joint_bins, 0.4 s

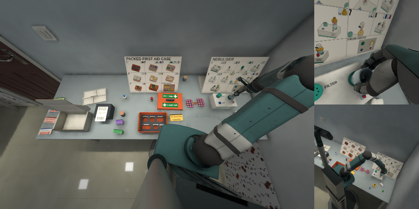R joints 31 38 106 12 11, 540 -260 135, -12 21 -97, 75 -62 -23, 34, tips 16 20 124, 23 68 126, 6 69 125. Torso joints 694. Base. Camera -3 190 822, 38 12 -92, 29 -96 0

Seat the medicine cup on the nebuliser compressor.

128 132 127 124 128 51 128 128 128 128 128 128 128 128 128 128 128 128 128
